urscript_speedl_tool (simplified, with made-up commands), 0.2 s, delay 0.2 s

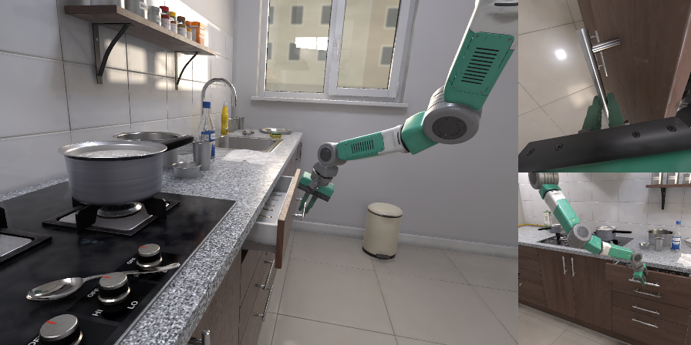R 174 364 969, -29 92 27, -92 -34 19, 12. Camera 395, 1 24 97, 100 -5 0

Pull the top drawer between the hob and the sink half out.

speedl(in_tool([-0.010, -0.169, -0.060, 0.00, 0.00, 0.00]), a=5)
rq_move(255)
